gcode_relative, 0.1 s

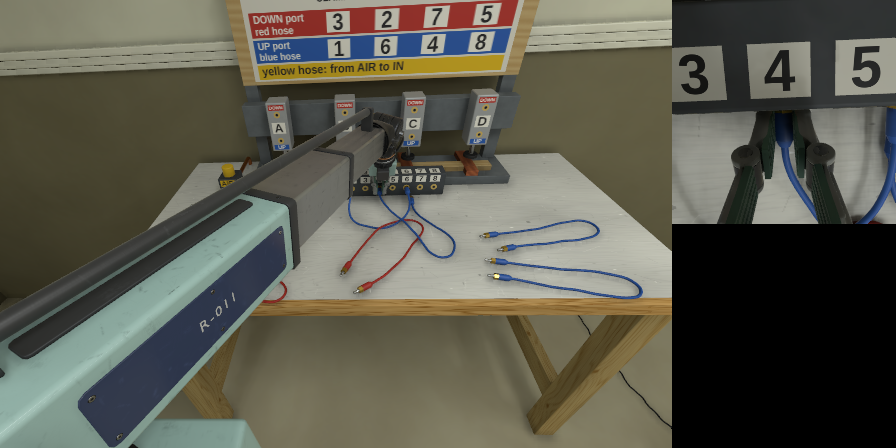R 845 -328 42, 33 -1 -95, -1 -100 0, 13. Base. Camera 27 -236 563, 78 4 -62, 2 -100 -5

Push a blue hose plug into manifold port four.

G91 G1 X0.5 Y0.0 Z0.6 A0.0 B0.1 C-0.1 S26.9
